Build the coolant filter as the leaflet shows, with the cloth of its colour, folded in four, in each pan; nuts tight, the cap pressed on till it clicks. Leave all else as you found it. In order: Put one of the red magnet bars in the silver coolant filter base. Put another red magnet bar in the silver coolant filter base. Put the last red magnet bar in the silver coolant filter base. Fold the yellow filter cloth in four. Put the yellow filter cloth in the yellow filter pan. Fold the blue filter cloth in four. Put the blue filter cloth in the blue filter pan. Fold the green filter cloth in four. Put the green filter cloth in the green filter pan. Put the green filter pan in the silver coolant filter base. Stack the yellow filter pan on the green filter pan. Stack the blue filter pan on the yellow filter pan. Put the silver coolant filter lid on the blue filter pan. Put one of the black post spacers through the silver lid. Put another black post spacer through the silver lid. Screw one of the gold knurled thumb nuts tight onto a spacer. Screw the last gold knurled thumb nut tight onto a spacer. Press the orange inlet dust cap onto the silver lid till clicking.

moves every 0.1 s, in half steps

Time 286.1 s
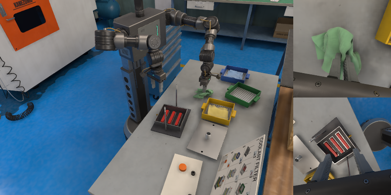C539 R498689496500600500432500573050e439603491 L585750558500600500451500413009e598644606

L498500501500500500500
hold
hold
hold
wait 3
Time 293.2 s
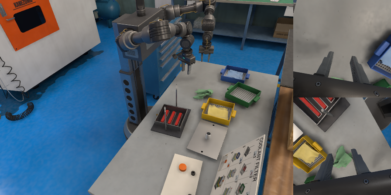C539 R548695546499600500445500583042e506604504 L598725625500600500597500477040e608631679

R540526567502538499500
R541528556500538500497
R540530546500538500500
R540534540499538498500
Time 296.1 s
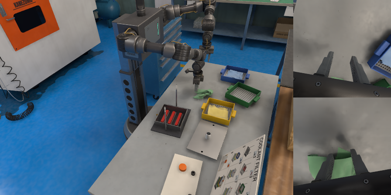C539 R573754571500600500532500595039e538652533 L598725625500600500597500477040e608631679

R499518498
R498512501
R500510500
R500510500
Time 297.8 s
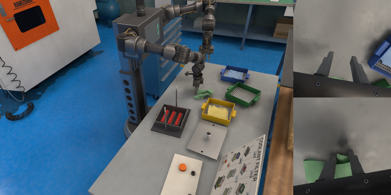C539 R573759571500600500532500595029e538655534 L598725625500600500597500477040e608631679

R500500500500500500494
hold
hold
hold
R497500499500500500495
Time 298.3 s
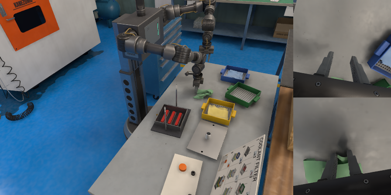C539 R573759571500600500532500595018e538655534 L598725625500600500597500477040e608631679

hold
hold
hold
R500500500500500500494
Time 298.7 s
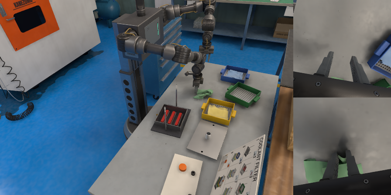C539 R572759570500600500532500595018e538655534 L598725625500600500597500477040e608631679

hold
hold
R499500498
R499500498500500500494
R499500498500500500494
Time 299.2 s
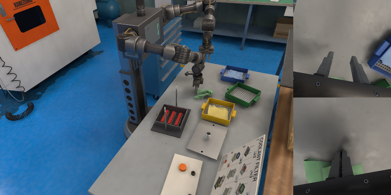C539 R572759570500600500532500595003e537655533 L598725625500600500597500477040e608631679

R500500500500500500495
hold
hold
hold
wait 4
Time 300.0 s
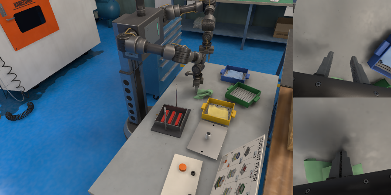C539 R572759570500600500532500595002e537655533 L598725625500600500597500477040e608631679

R492492501
R484484501
R480478502
R477480501
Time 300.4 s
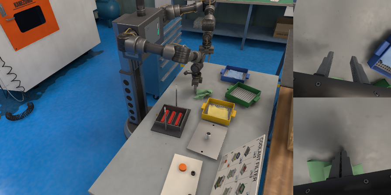C539 R570756571500600500532500595002e537653531 L598725625500600500597500477040e608631679

R477480501
R477480499
R473478496500494500500
R473480494500488500500
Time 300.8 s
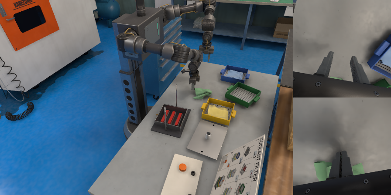C539 R565752570500600500531500595002e535650528 L598725625500600500597500477040e608631679

R473482494501480502500
R477484493501476502500
R481488493500472500500
R486492494500468500500
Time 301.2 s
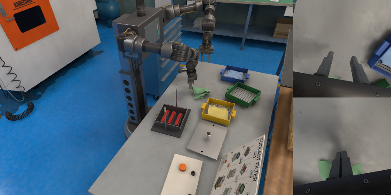C539 R560749569500600500515500599002e534647524 L598725625500600500597500477040e608631679

R491494497500470500500
R493496498500476500500
R496498499500484500500e503490501
R499500498500490500500
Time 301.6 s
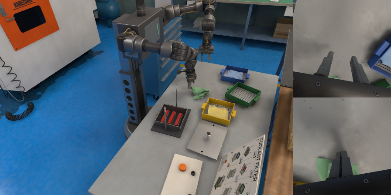C539 R558748568500600500497500600002e534645524 L598725625500600500597500477040e608631679

R500500500500494500500
hold
hold
R494498494500502500500 L498502486500496500500
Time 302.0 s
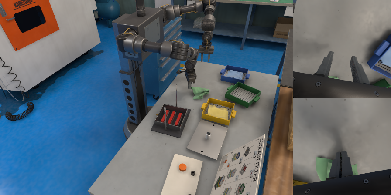C539 R558748568500600500495500600002e534644524 L598725625500600500597500477040e608631679

R487496487500504500500 L495506472500492500500
R484494484500506500500 L492508463500492500500
R484494482500506500500 L491508459500490500500
R484492482500506500500 L491508459500490500500
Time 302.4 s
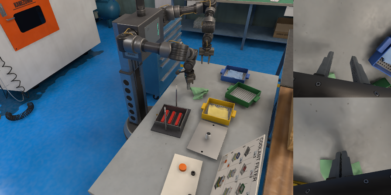C539 R556747565500600500498500600002e532644521 L597727618500600500599500483040e608633672

R482492485500506500500 L494508462500490500500
R483492487500506500500 L494508462500490500500
R482494485500506500500 L493508460500490500500
R484494484500506500500 L493508460499490498500
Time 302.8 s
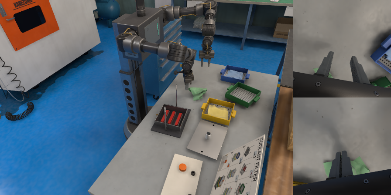C539 R552745562500600500503500600002e529642517 L595728610500600500600500490040e607635664

R484494482501506502500 L492508461499490498500
R482494485501506502500 L492508461500490500500
R482494485500506500500 L494508462500490500500
R484494484500506500500 L494508462498490501500e488502462
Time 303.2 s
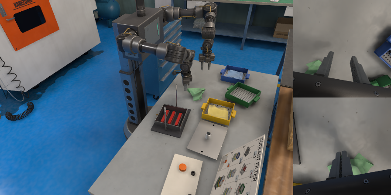C539 R549744559500600500507500600002e527642513 L594730602500600501600500498040e605637656

R482494485500506500500 L492508463498490501500e489502466
R484494484500506500500 L493506466500490500500
R487496487500506500500 L495506472500492500500
R494498494 L496504482
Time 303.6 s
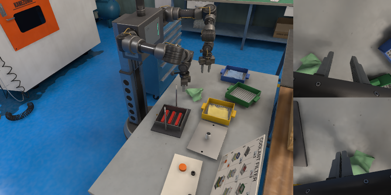C539 R546743556500600500511500599002e524641509 L593731595500600500600500504040e603638649

R497498499
hold
hold
R503490501502494499500 L497498503496504501500
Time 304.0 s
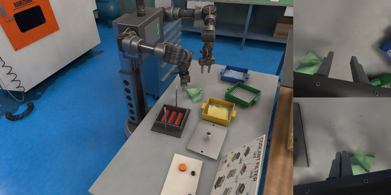C539 R545743555500600500512500599002e524641509 L593732594500600500600500505040e603638648

R505478503503490497500 L495498504492508502500
R509464503505484496500 L492498507487512506500
R511456507507480496500e489462493 L488496508482514510500
R513448508508476493500 L487496511480516509500
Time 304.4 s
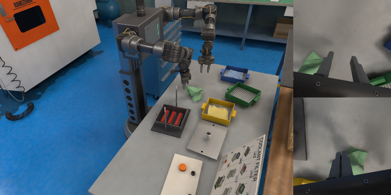C539 R547737556502600504502496600002e522635507 L591731595495600492600505497040e605639656

R513444508508474493500 L486496509478516509500
R513442506508472493500 L483496507476516510500
R512442505508472493500 L485496507476516510500
R512442505508472491500 L486498509477516507500
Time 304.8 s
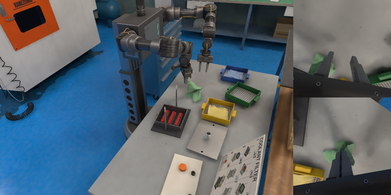C539 R550725557506599510482491598002e517627504 L588731596487596476598509484040e608642669

R509442503508472491500 L487496506477516507500
R507440502508472491500 L485496505477514507500
R507442502507472489500 L487496504477514507503
R507442502507472489500 L487498504477512505500
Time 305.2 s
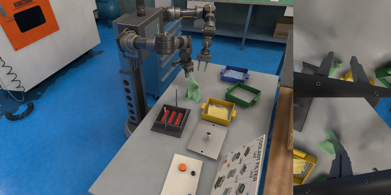C539 R552712558510598517462488592002e511620501 L585730598479591463595510472041e609647681

R505442503507470489500e469464489 L487496504477512505504
R505440503506470487500 L485498505477512505500
R504440501506470487500 L486496502477510505503
R504442501506472487500 L485496500478510505500
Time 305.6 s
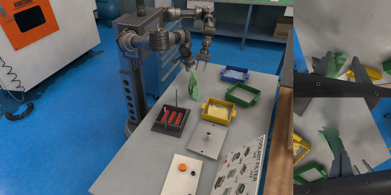C539 R553702558513596523445488582002e504613498 L583730598474584452593509464048e609652691

R504442501505472488500 L485496499478510505504
R504442501504470486500 L485496499477508505500e493520536
R504442501504470486500 L485496499477508505504
R505442503504472486500 L485496499478508503500
